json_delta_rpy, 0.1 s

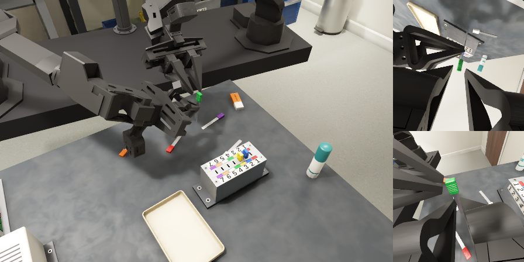R 450 35 110, -21 81 -54, 97 26 1, 7. L 427 47 150, 88 16 -45, -26 95 -17, 20. Camera 878 -126 534, -63 25 -74, 37 93 -1

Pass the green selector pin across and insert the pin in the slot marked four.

{"right": {"grip": 0.00}, "left": {"position": {"x": 3.0, "y": 1.0, "z": -2.3}}}
